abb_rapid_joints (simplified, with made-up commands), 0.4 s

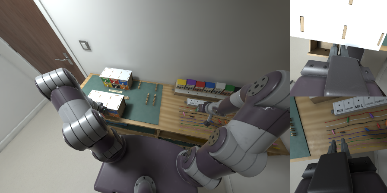R joints 24 16 12 131 -70 -11 48, 414 -301 216, 45 0 -89, 0 -100 0, 18. L joints 51 5 51 108 75 15 -125, 302 403 136, 32 0 -95, 0 -100 0, 13. Torso joints 788. Base. Camera 14 15 824, 58 12 -81, 20 -98 0
T_ROB_R: MoveAbsJ [24.1,15.8,12.3,131.2,-69.7,-11.4,47.6], v10, fine, tool0;
T_ROB_R: g_MoveTo 18.1;
T_ROB_L: MoveAbsJ [51.5,5.4,50.5,108.3,75.3,14.8,-124.8], v10, fine, tool0;
T_ROB_L: g_MoveTo 13.3;
Set_torso [787.6];
Set_base [0.0,0.0,0.0];

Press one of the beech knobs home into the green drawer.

T_ROB_R: MoveAbsJ [24.1,15.8,12.2,131.3,-69.8,-11.4,47.7], v10, fine, tool0;
T_ROB_L: MoveAbsJ [51.4,5.0,49.9,109.1,74.9,14.8,-124.3], v10, fine, tool0;
T_ROB_L: g_MoveTo 18.1;
Set_base [0.0,-0.1,0.0];
